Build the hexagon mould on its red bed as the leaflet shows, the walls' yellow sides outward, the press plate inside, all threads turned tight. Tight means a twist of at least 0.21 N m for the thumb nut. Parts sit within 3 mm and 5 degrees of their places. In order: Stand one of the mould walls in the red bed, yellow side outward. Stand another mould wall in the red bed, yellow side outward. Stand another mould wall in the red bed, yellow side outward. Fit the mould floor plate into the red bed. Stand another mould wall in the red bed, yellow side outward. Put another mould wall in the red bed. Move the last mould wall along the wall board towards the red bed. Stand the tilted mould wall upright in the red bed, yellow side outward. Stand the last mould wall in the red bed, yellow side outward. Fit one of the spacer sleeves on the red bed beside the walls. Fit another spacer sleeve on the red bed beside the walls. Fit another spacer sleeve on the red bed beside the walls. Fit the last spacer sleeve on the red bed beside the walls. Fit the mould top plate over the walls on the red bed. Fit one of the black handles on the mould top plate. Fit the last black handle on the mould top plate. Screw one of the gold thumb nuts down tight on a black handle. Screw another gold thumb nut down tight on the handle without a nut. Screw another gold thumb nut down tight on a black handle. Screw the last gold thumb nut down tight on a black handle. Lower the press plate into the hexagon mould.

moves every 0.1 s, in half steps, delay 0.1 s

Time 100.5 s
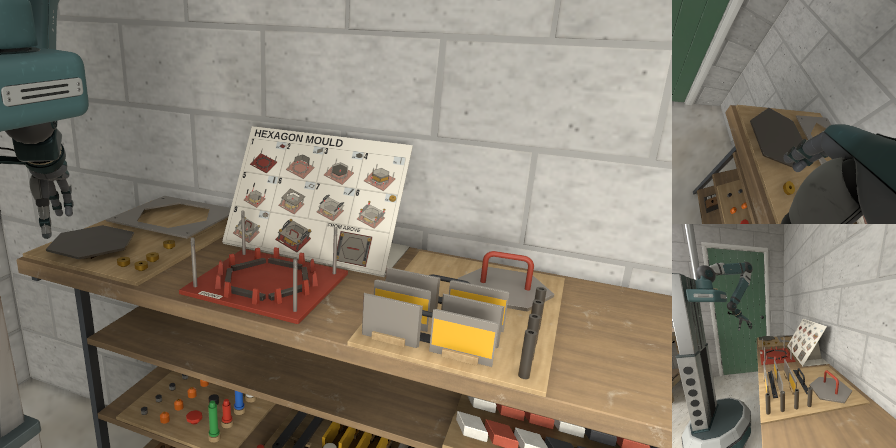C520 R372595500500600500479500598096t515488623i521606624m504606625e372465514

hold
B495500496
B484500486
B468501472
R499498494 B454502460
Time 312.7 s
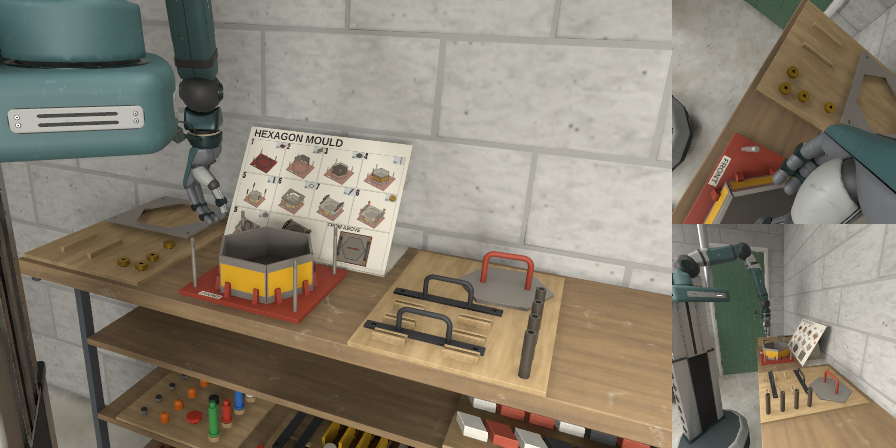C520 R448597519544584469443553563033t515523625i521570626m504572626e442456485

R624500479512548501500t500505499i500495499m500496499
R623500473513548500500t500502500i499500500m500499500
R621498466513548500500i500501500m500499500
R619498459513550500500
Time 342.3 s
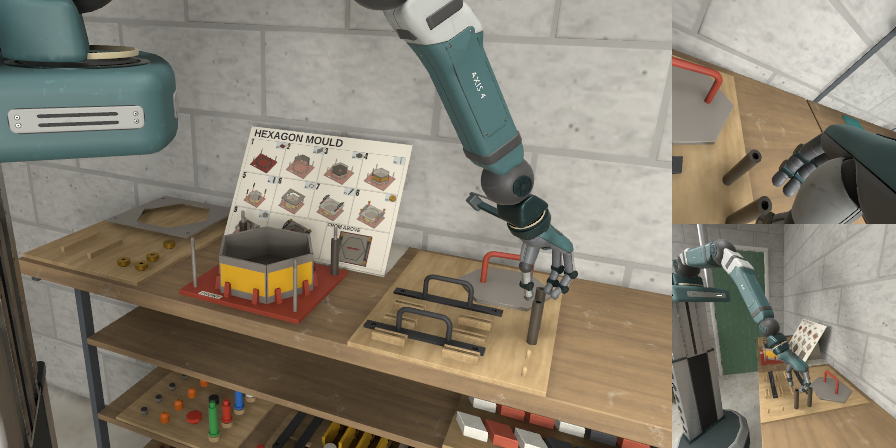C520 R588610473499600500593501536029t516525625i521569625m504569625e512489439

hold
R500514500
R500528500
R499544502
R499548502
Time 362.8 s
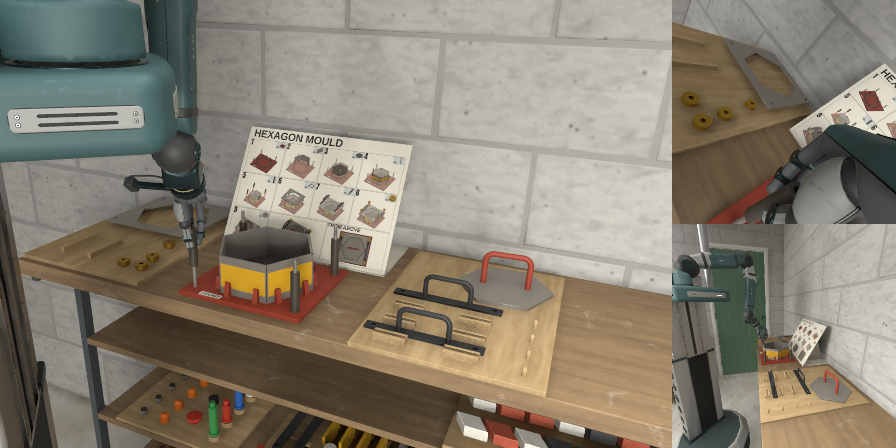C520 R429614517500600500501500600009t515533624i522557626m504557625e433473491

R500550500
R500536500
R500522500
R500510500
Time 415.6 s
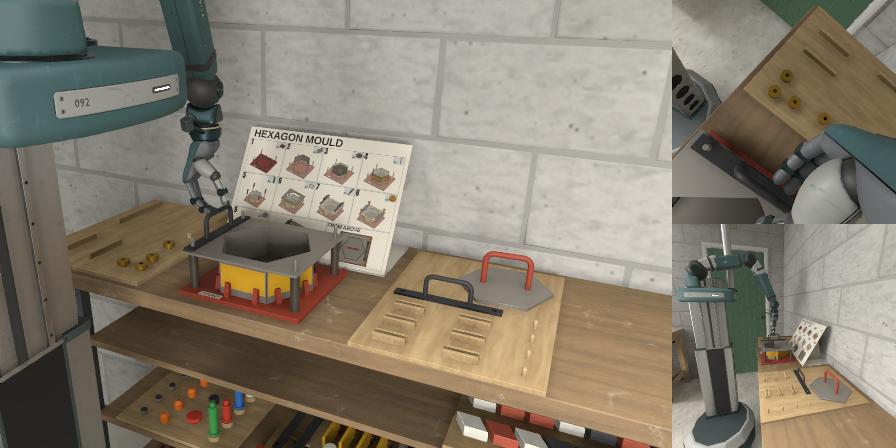C520 R438596538553580471430560539034t515523625i521571625m504571625e425460499

R496456502
R499464502
R499472502
R500484500
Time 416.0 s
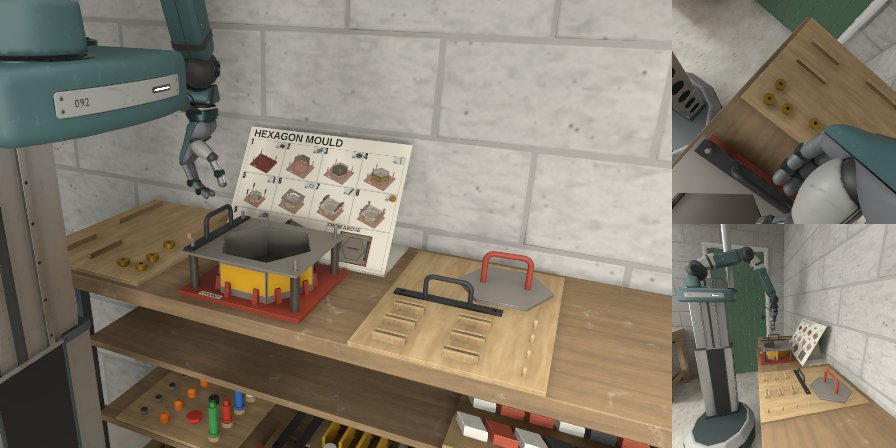C520 R437587539553580471430560539034t515523625i521571625m504571625e424454496

R498494499
hold
hold
R500498500
hold
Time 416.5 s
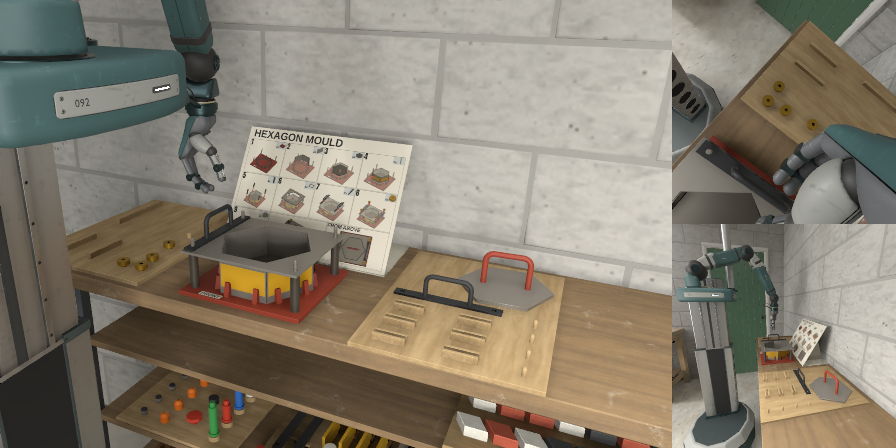C520 R437586538553580471430560539034t515523625i521571625m504571625e424454496

Re501500496
Re499504492
R500498500e498506489
Re500506487
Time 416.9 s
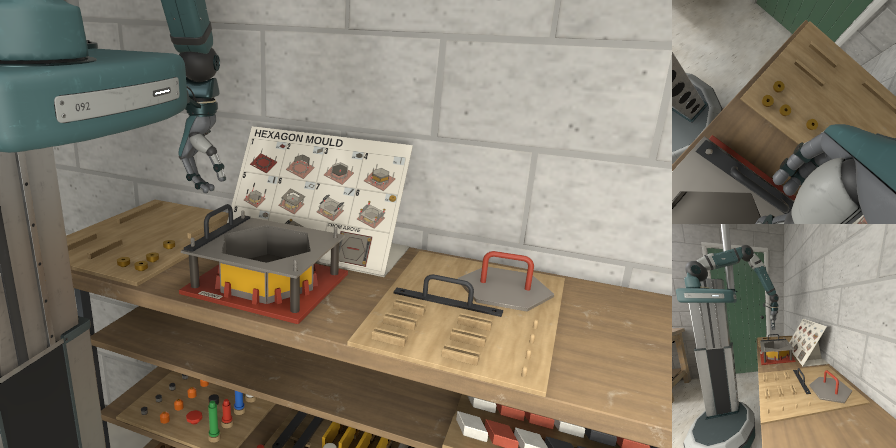C520 R437586538553580471430560539034t515523625i521571625m504571625e424455495

Re498508486
Re498512483
Re499512482
Re499514482
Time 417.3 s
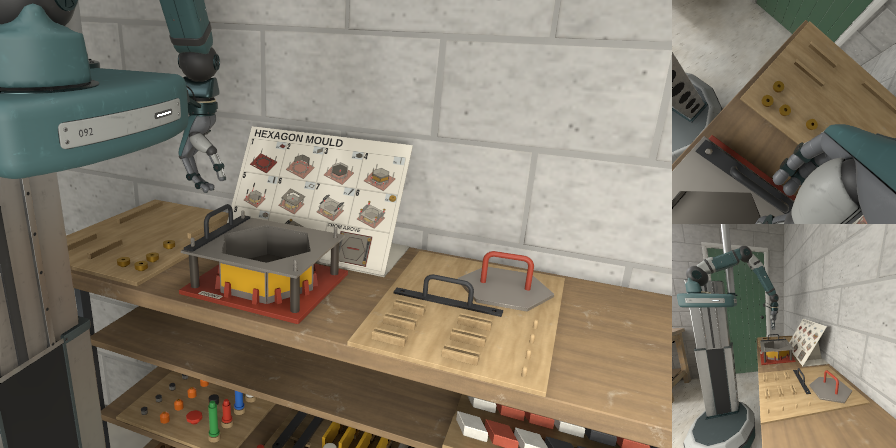C520 R437586538553580471430560539034t515523625i521571625m504571625e423457492

Re499514482
R501500498e498516483
Re499514484
Re498514486
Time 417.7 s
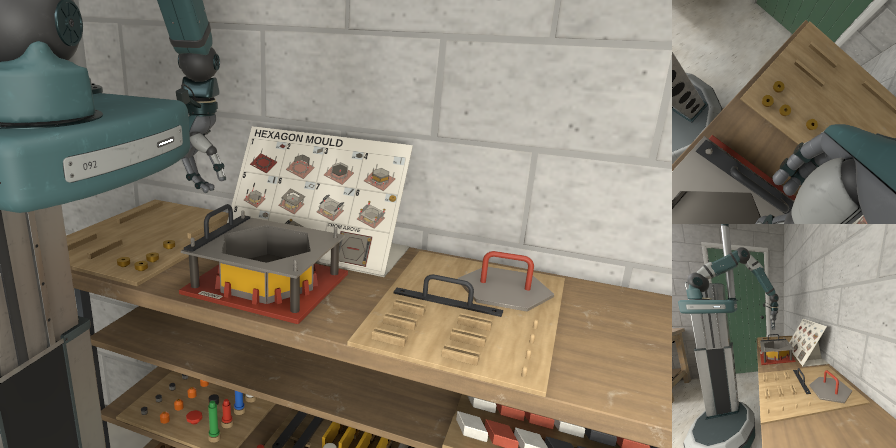C520 R437585538553580471430560539034t515523625i521571625m504571625e423460488

R500500500e498512489
R498502499e499510492
hold
hold
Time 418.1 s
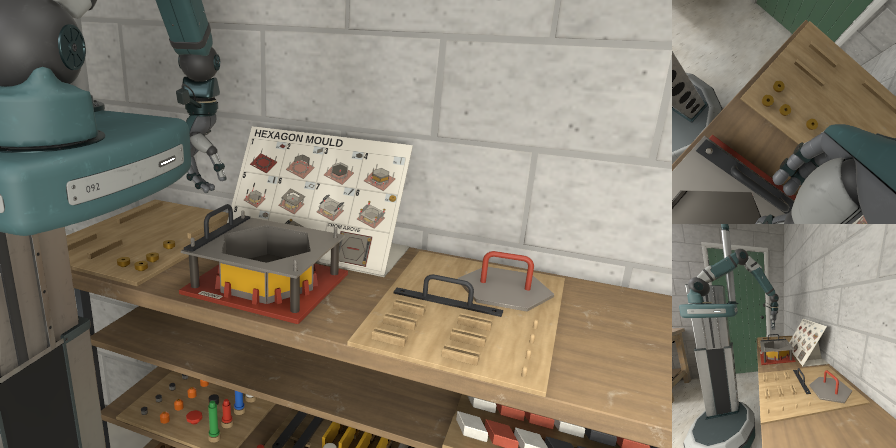C520 R437586538553580471430560539034t515523625i521571625m504571625e423461486

hold
hold
hold
R508500499500508500500
R518502496500518500500
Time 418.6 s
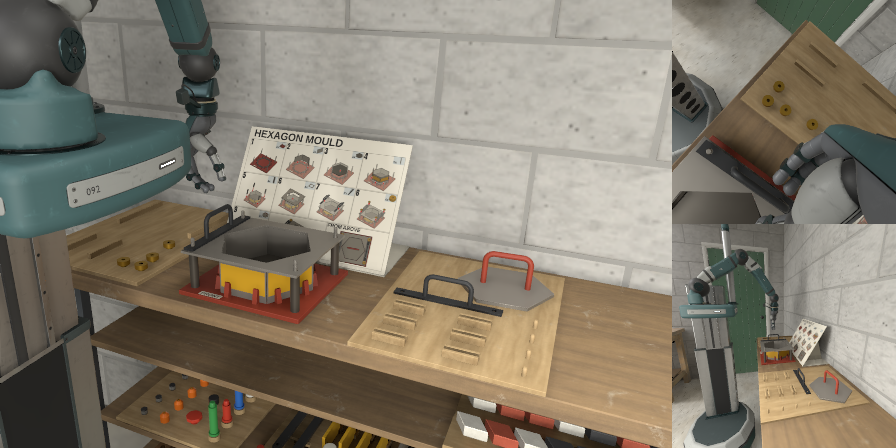C520 R437586538552580470430560539034t515523625i521571625m504571625e423462486

R532502494500530500500
R540502493500540500500
R552500491500550500500
R558502489500558500500
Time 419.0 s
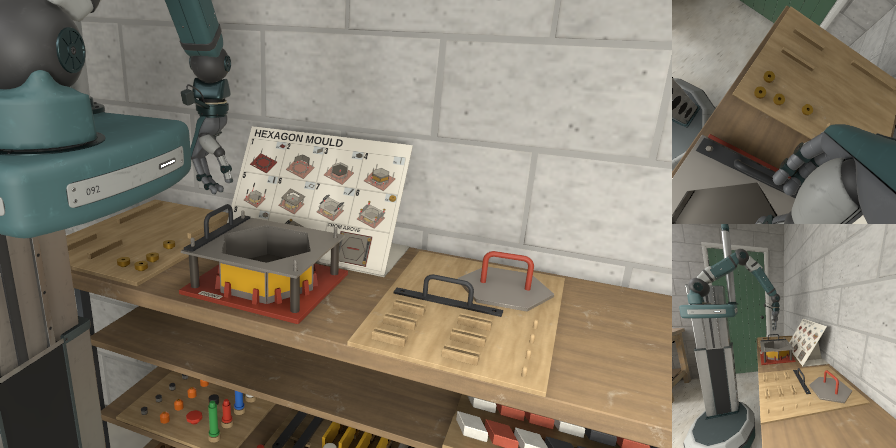C520 R443586537544580459441560554034t515523625i521571625m504571625e428462486

R562502487500560500500
R562502487500562500500
R562502487501562498500
R562502487501560498500
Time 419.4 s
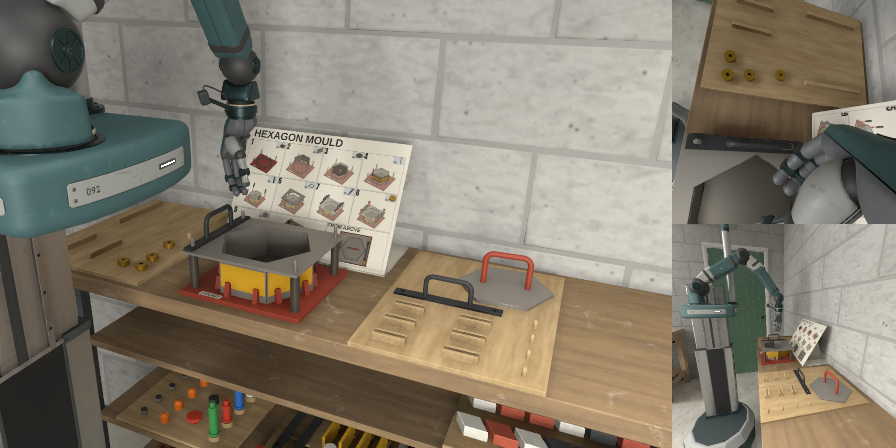C520 R455586534523580444470560574034t515523625i521571625m504571625e437464485

R564502486500560500500
R562502484500560500500
R563502483500560500500
R563502483500560500500
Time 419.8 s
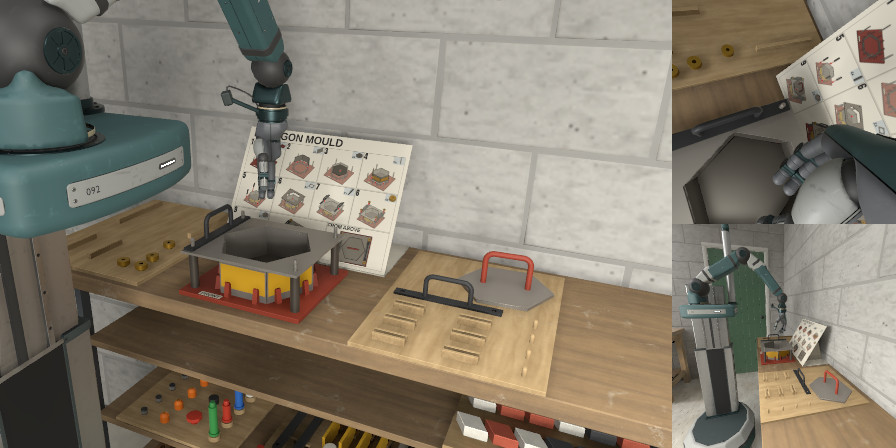C520 R467587531497580440504560580034t515523625i521571625m504571625e445465482

R563504483501562498500
R563504483501562498500
R562502481500560500500
R562502481500560500500
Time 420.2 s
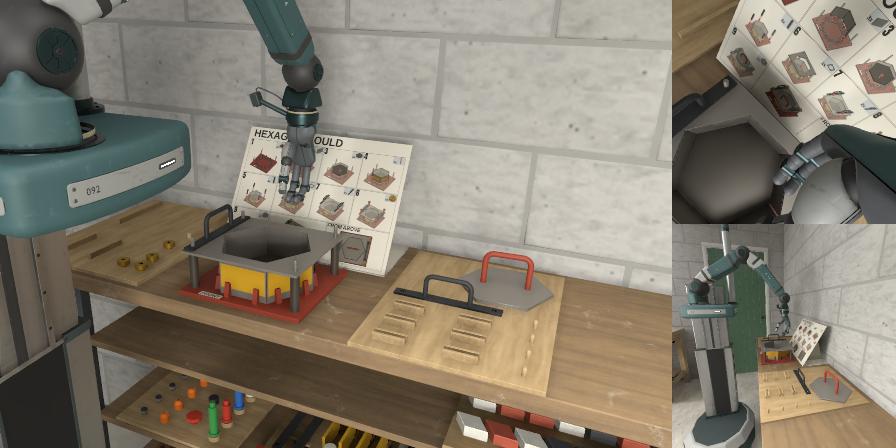C520 R479588527472580447537560571034t515523625i521571625m504571625e453467479

R562502481500560500500
R561502479500560500500
R561502479501560498500
R561502479501562498500
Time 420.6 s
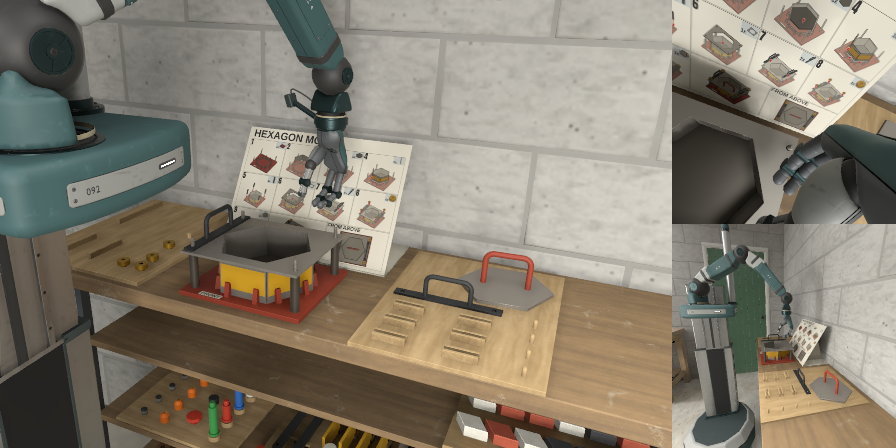C520 R491588524452580463563561548034t515523625i521571625m504571625e460469475

R559502479500562500500
R559502479500560500500
R559502479500560500500
R556502479500556500500
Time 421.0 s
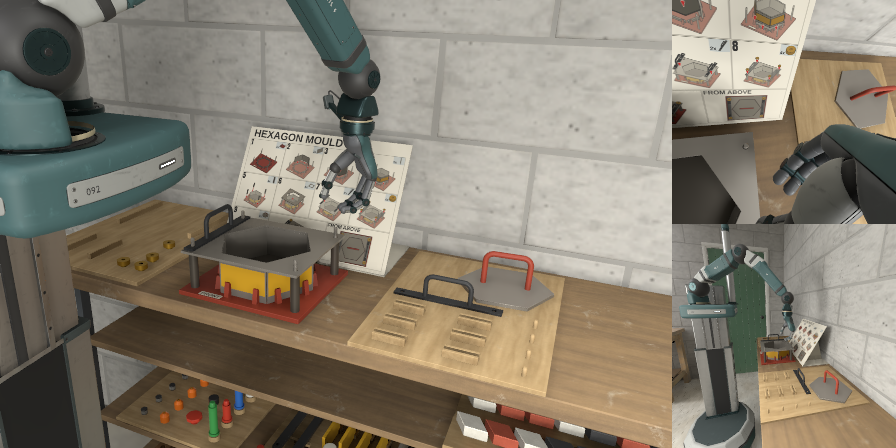C520 R503588521441580487578560517034t515523625i521571625m504571625e466471471

R535502487501536498500
R512502494501514498500
hold
hold
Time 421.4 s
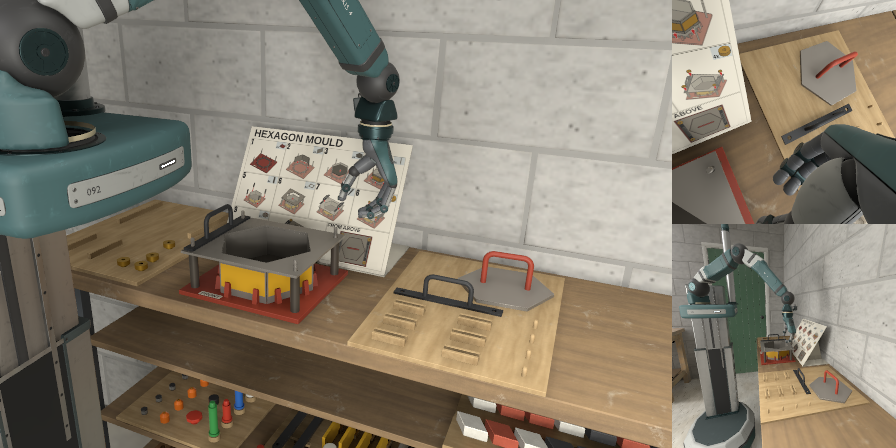C520 R509589519440580501580560499034t515523625i521571625m504571625e468472470

hold
hold
R522500491500524500500
R545500484500548500500
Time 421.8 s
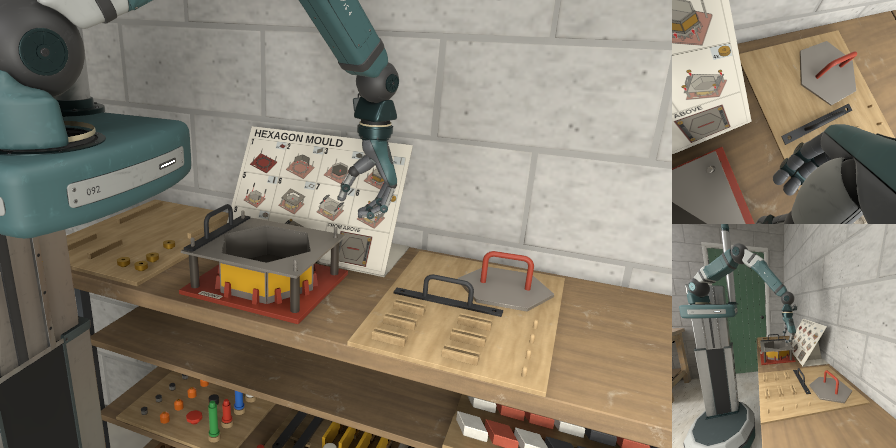C520 R509589519440580501580560499034t515523625i521571625m504571625e469472469

R557502478500560500500
R557502478500562500500
R554502478500562500500
R556502479500562500500
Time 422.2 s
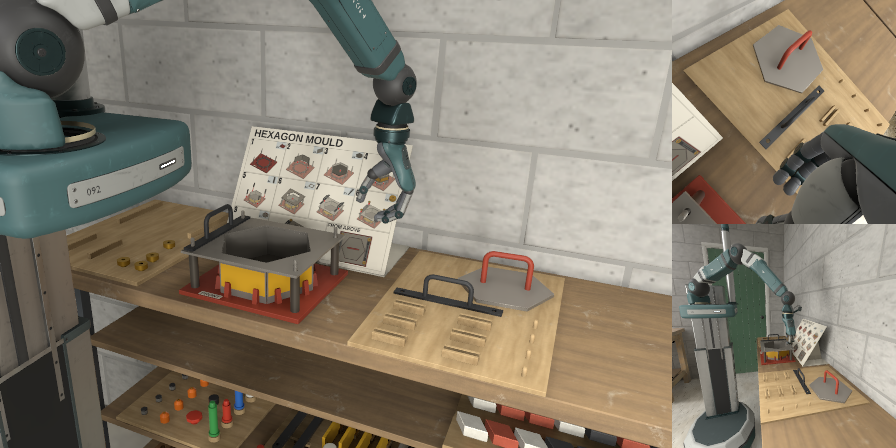C520 R521589516446580526572560466034t515523625i521571625m504571625e473474466

R554504478500562500500
R553504480500562500500
R552502481500560500500
R552502481500560500500
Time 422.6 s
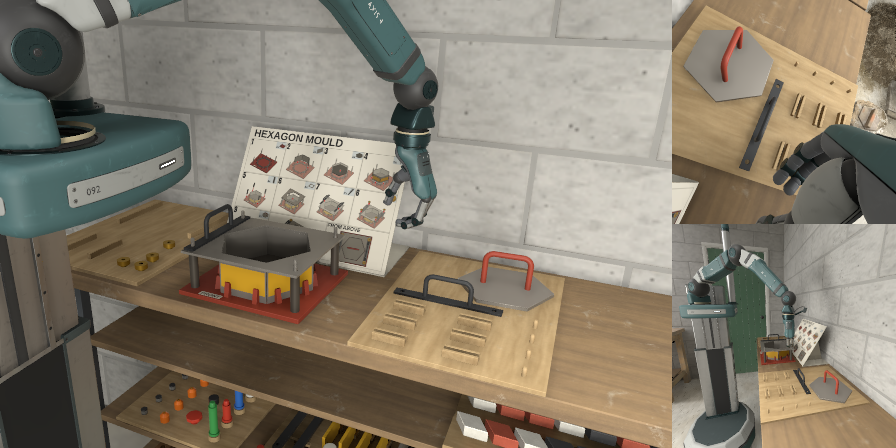C520 R532590512462580547551560438034t515523625i521571625m504571625e477477463

R552502481500562500500
R553502483501562498500
R550502483500560500500
R550502483500560500500
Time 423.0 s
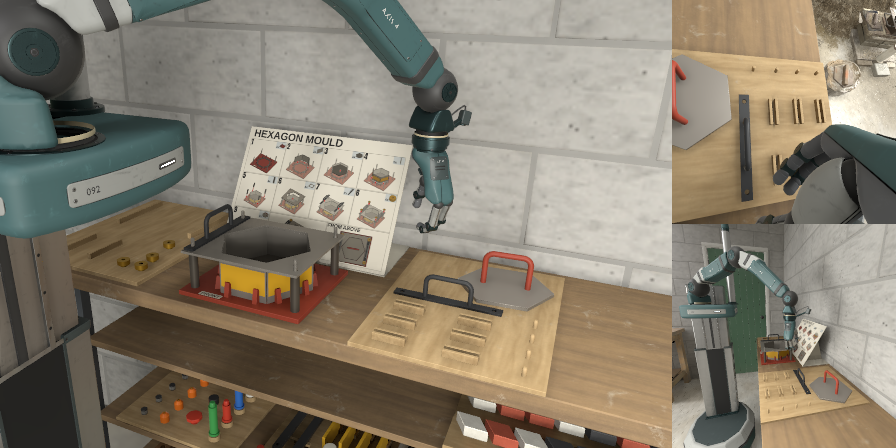C520 R544590509485580558520560423034t515523625i521571625m504571625e481482461

R548506486500556500500
R542514487501550498500
R533530490500538500500
R522542494500528500500
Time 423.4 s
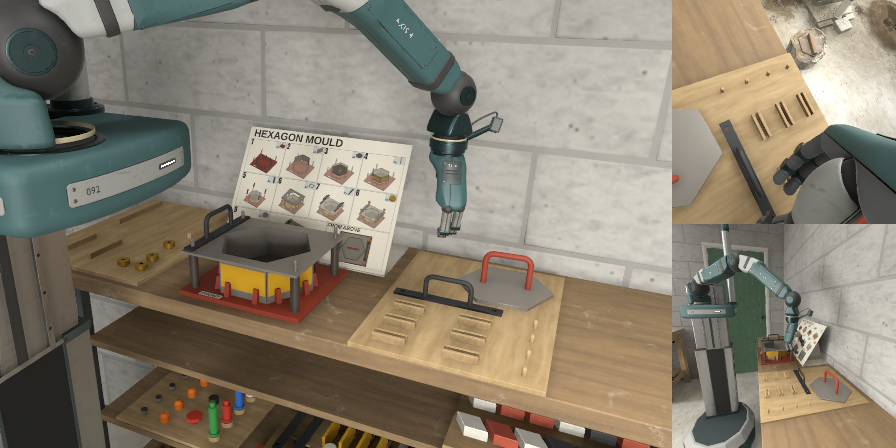C520 R554592506508580560490560421034t515523625i521571625m504571625e484489460

R512552497500516500500
R506554499
R501556498501502498500
R500554500
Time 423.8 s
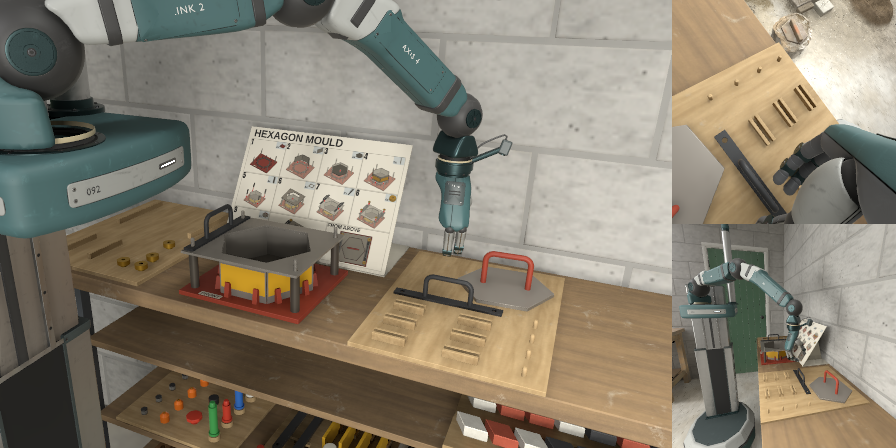C520 R557603506513580558482560422034t515523625i521571625m504571625e486498461

R500548500
R500536500
R500520500
hold
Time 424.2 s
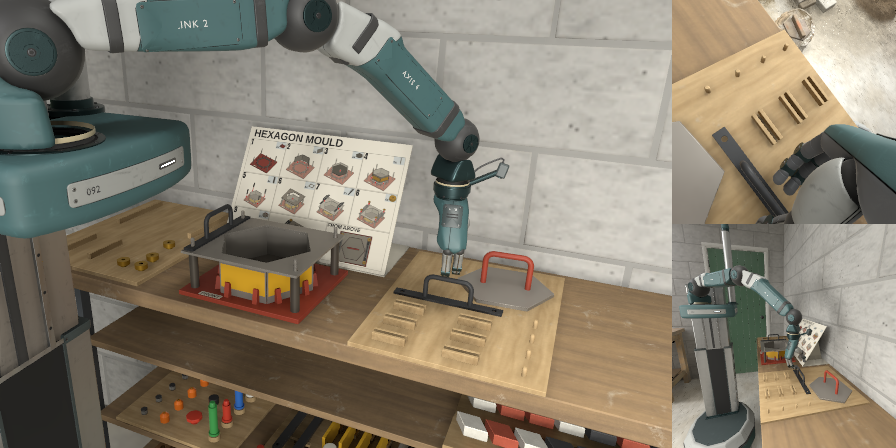C520 R557612506514580559482560422034t515523625i521571625m504571625e487504461

hold
hold
hold
R497512500
R499526502
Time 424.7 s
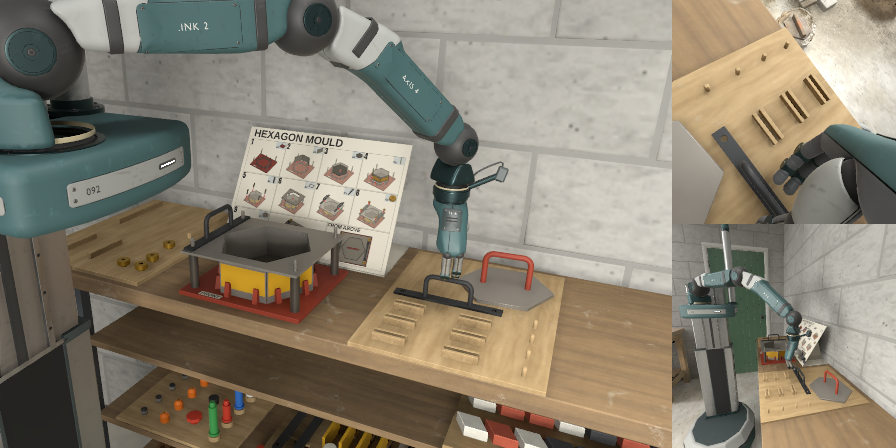C520 R557613506514580559482560422034t515523625i521571625m504571625e487505462

R499538504
R501540508
R502536511
R503528512
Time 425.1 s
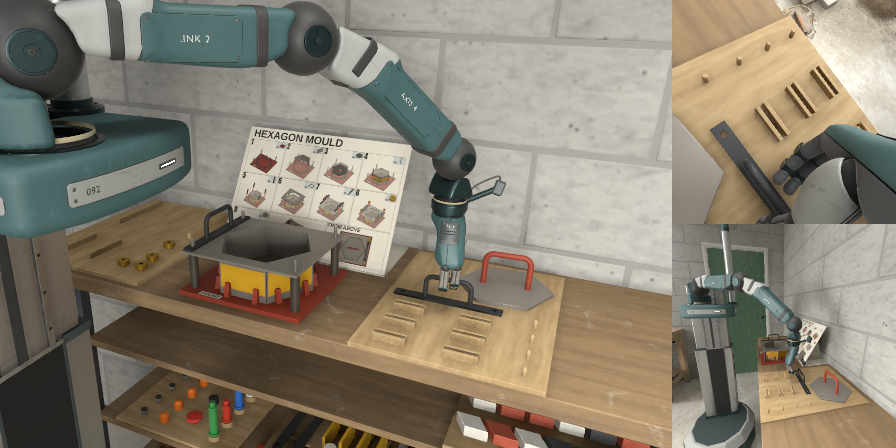C520 R557621507514580559482560422034t515523625i521571625m504571625e487513462

R503522512
R503516512
R501508508
hold
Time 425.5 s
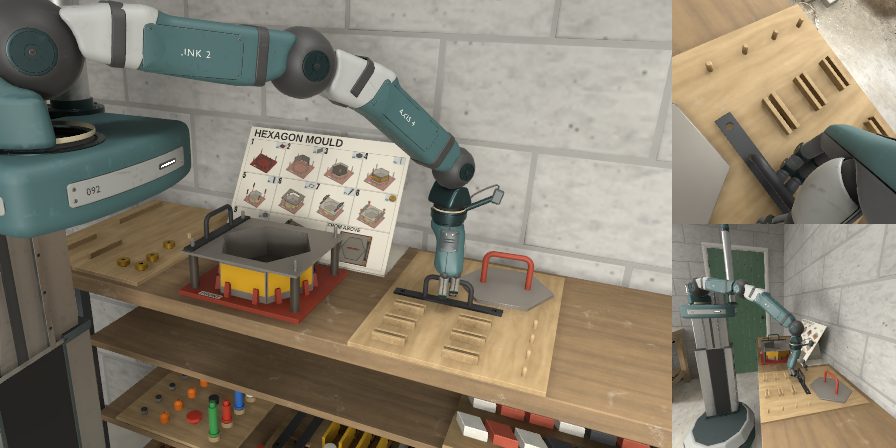C520 R557624510514580559482560422034t515523625i521571625m504571625e486520463

hold
hold
Rt500507500i500495500m500495500
R500500500
Rt500507500i500495500m500495500
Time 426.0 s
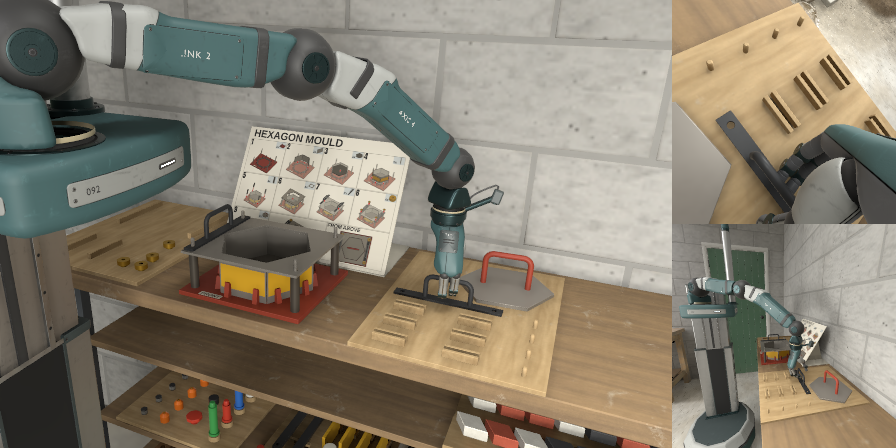C520 R558624510514580559482560422025t515527625i521568625m504567625e486520463

Rt500506500i500495500m500495500
Rt500505500i500495500m500495500
Rt500505500i500495500m500495500
Rt500505500i500495500m500495500
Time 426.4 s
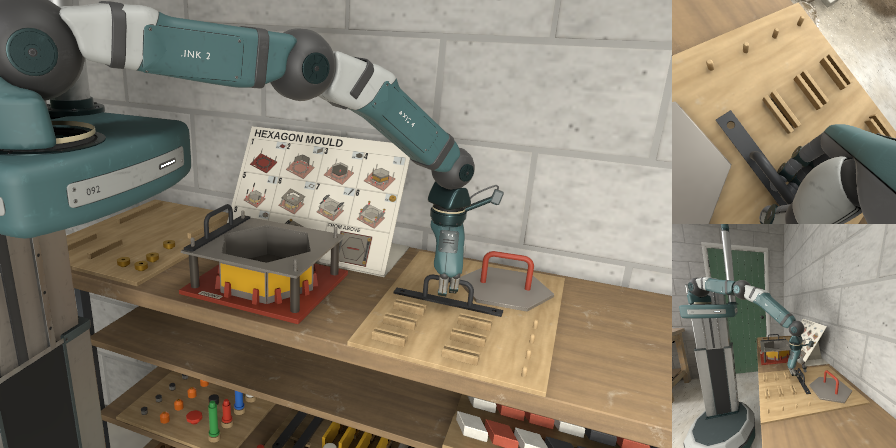C520 R558624510514580559482560422013t515534625i521562625m504562625e486520463

Rt500506500i500495500m500495500
Rt500506500i500495500m500495500
Rt500506500i500495500m500495500
Ri500499500m500495500
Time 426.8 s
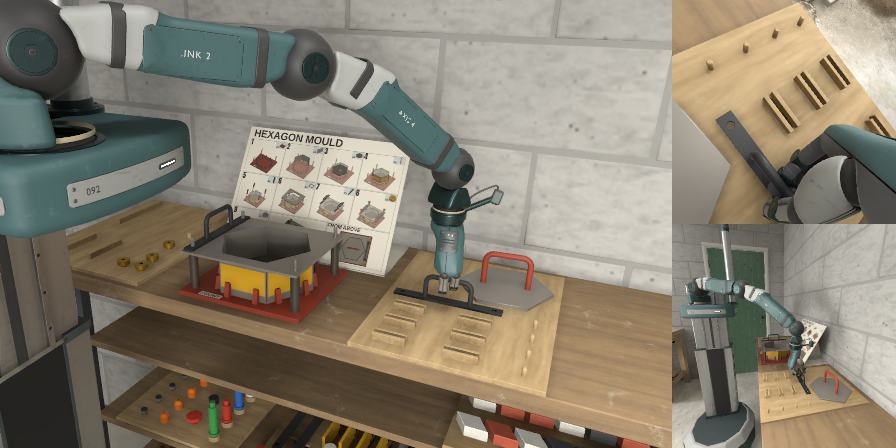C520 R558624510514580559482560422001t515540625i521557626m504555626e486520463

Rt500502499i500498499m500499499
R500492500t501511495i499492497m500498498
R500480500t503525488i499482493m500494496
R500466500t505534480i498475487m501489494
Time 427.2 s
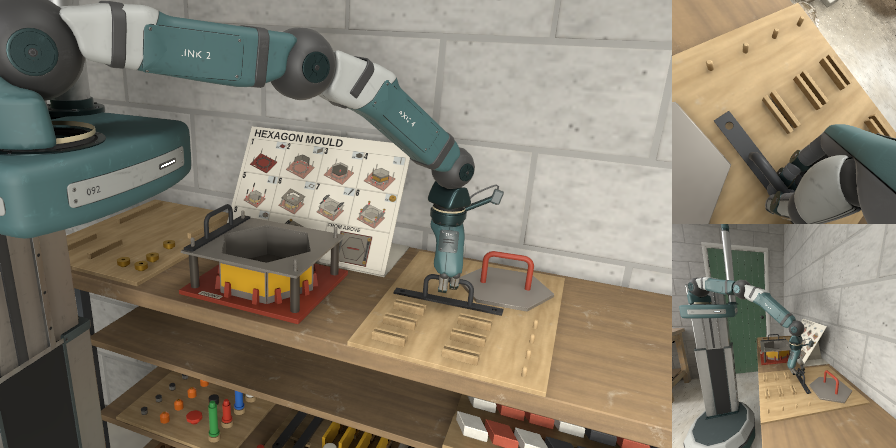C520 R558623510514580559482560422000t515546623i522555625m504553624e486518463

R498460499i497475487m501489494
R500450500t505530481
R500438500i497477488
R500424500
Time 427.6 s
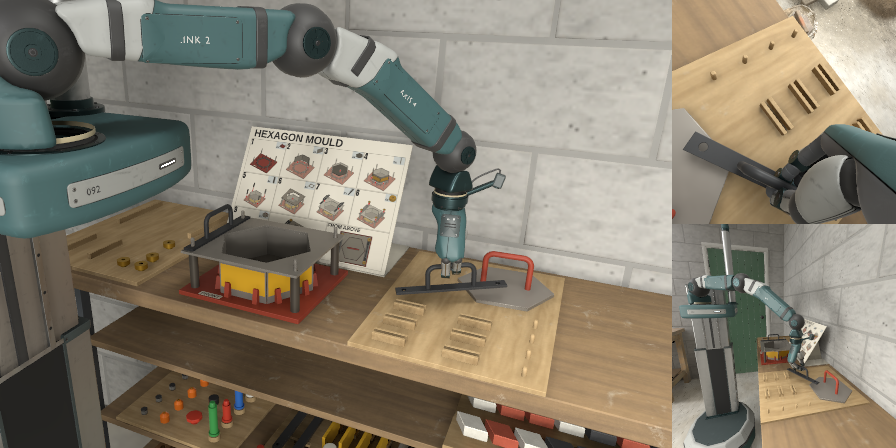C520 R558613510514580559482561422000t514550621i522554625m506552624e486509463

R500414500
R494416501499498502500
R488428503499492502500
R475446503499486502500
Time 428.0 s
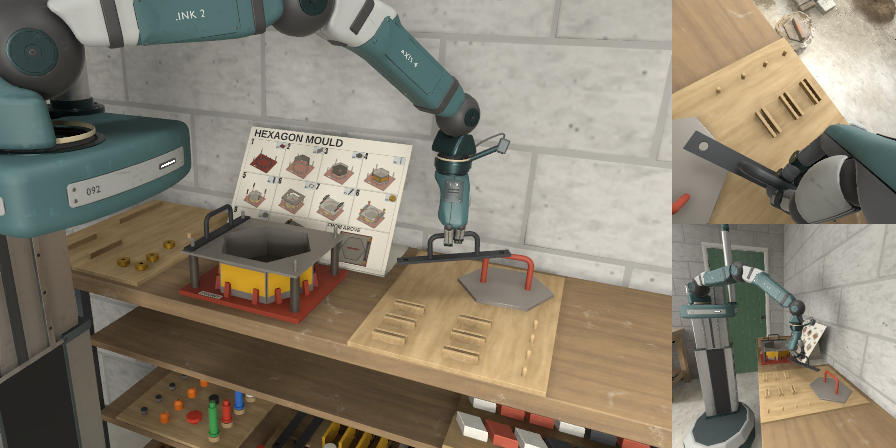C520 R557597510513580559483560422000t514550621i522554625m506552624e485495463

R462462504500480500500
R449478504500472500500
R435490506500464500500
R422496506500460500500
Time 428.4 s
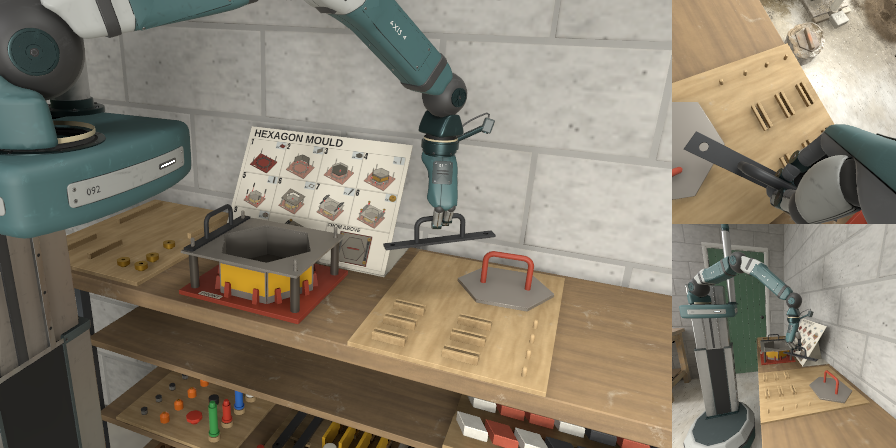C520 R546592512502580560498560420000t514550621i522554625m506552624e480484463

R413498509500456500500
R408498508499452502500
R408498508499450502500
R410498510499452502500
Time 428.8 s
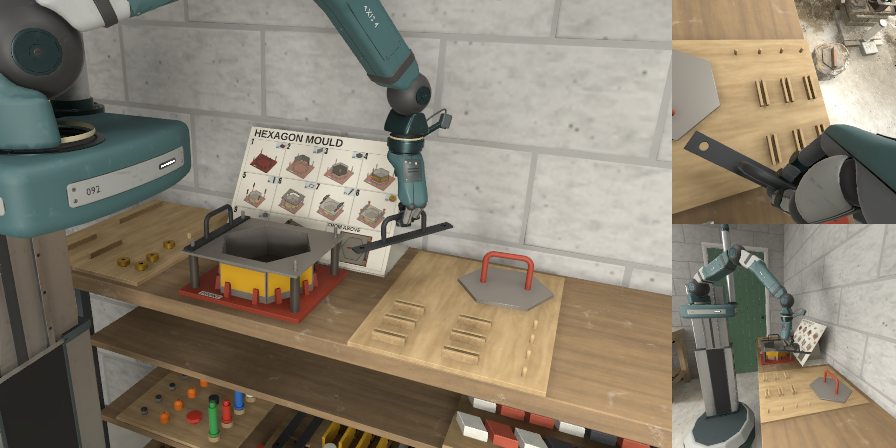C520 R527592514482580558524560424000t514550621i522554625m506552624e474474465

R409498511500452500500
R407498510500452500500
R409498511500452500500
R414498510499454502500
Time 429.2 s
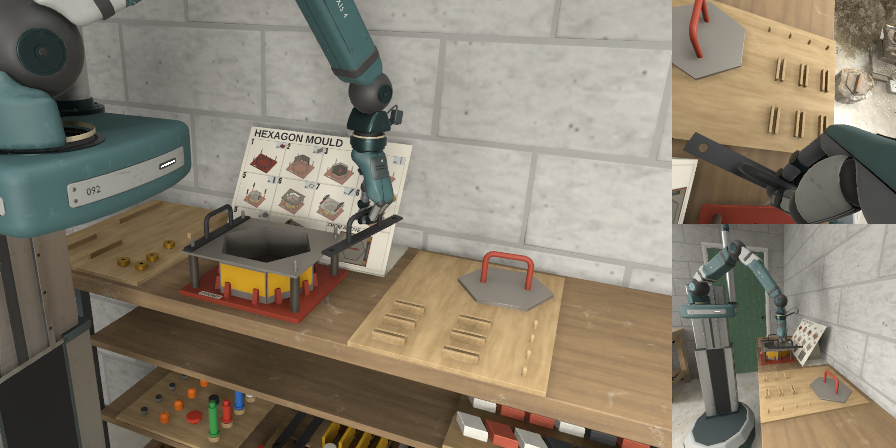C520 R508592516464580548548560437000t514550621i522554625m506552624e466467467

R420498510499458502500
R431498508500464500500
R445502506500470500500
R459506504500478500500
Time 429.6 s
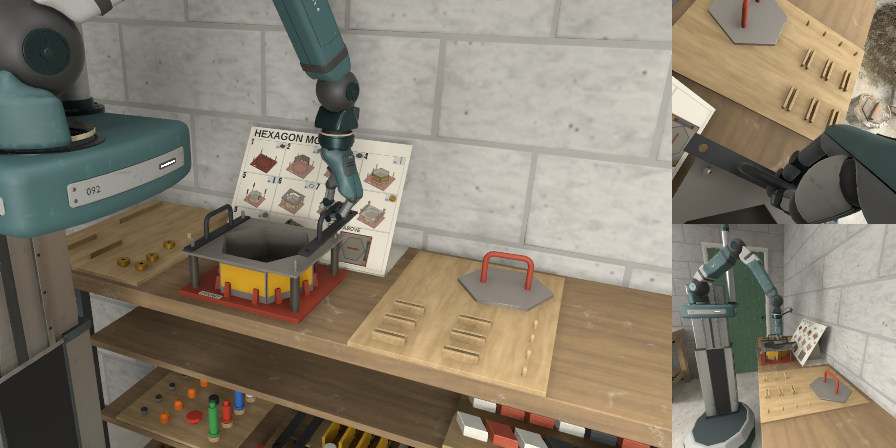C520 R493592517453580537563560451000t514550621i522554625m506552624e460463470

R476512502500488500500
R489512502500494500500
hold
hold
